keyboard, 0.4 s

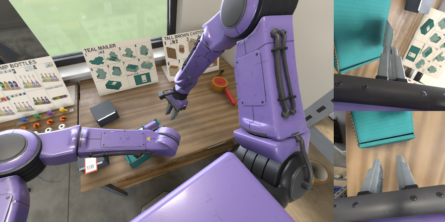R 17 584 394, -28 94 -19, -57 -1 82, 28. L -87 557 299, -41 70 58, -40 -71 58, 0. Base. Head -32 54. Camera 738, 0 81 58, 100 0 0

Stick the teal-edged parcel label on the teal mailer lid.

L> d15 f33 s21 x1
